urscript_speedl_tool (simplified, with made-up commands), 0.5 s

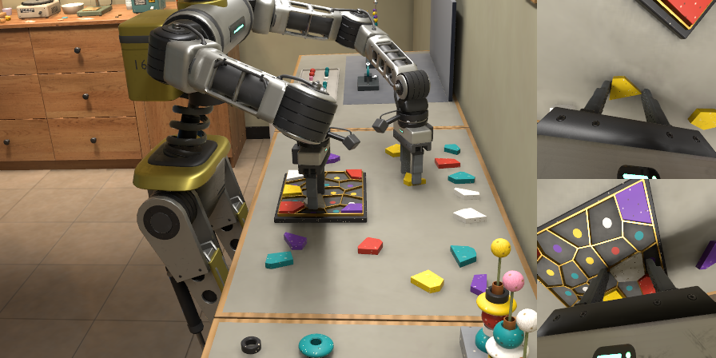R 61 628 1332, 0 100 0, -26 0 -97, 66. L 286 641 1451, 0 100 0, -20 0 98, 55. Base. Camera 661, -3 40 92, 100 7 0

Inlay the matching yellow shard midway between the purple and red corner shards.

right: speedl(in_tool([0.000, 0.002, -0.018, 0.00, 0.00, 0.00]), a=5)
right: rq_move(111)
left: speedl(in_tool([-0.001, 0.001, -0.018, 0.00, 0.00, 0.00]), a=5)
left: rq_move(155)
set_base([0.000, 0.000, 0.000])
